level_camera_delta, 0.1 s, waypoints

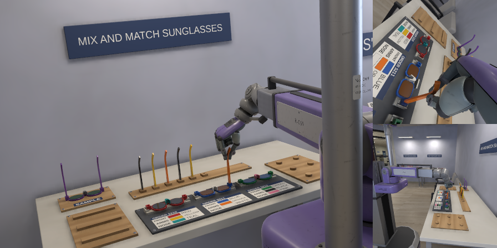R 99 416 1253, -5 99 13, -98 -2 -21, 0, tips 15 42 121, 17 55 121, 7 33 70, -8 29 64, -17 31 56. Base. Camera 534, -2 22 97, 99 10 0

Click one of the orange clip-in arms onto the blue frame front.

R501503501499499499500t500499500i500502500m500500500r500500501l500500501 B500500500
